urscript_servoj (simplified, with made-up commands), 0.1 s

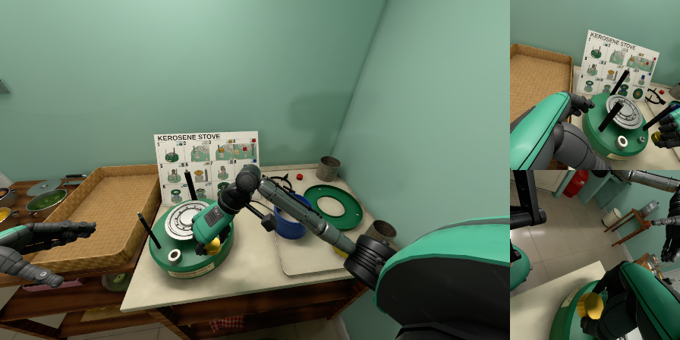R joints 27 28 -32 119 68 -90 -54, 363 -35 142, 15 5 -99, -25 97 1, 23, tips 15 20 124, 15 71 125, 6 45 62, -10 42 56, -22 42 51. L joints 0 33 20 122 83 -82 29, 400 219 241, -15 -79 -59, -99 11 10, 96, tips 15 12 123, 21 -106 124, 4 -106 125, -13 -107 122, -28 -104 102. Torso joints 310. Base. Head -23 35. Camera 108 -35 580, 72 -33 -61, -40 -92 2
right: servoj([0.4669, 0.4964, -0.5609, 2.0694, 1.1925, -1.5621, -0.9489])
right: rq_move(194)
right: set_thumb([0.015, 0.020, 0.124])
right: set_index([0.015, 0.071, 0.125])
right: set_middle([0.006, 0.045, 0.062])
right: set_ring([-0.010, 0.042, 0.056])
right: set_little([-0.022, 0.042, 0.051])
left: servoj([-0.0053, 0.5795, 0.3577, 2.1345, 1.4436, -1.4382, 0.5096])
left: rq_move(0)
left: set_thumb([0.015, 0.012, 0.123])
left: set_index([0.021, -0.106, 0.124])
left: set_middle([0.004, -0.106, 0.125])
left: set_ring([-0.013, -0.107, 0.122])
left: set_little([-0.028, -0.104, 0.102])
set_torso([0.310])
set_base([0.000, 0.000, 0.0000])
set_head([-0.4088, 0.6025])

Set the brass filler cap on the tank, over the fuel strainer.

right: servoj([0.5529, 0.3607, -0.6598, 1.9752, 1.0710, -1.5233, -0.8412])
right: rq_move(234)
right: set_thumb([0.016, 0.042, 0.119])
right: set_index([0.018, 0.050, 0.119])
right: set_middle([0.006, 0.044, 0.063])
right: set_ring([-0.011, 0.042, 0.056])
left: servoj([-0.0051, 0.5794, 0.3587, 2.1346, 1.4448, -1.4387, 0.5100])
set_base([0.000, 0.000, 0.0002])
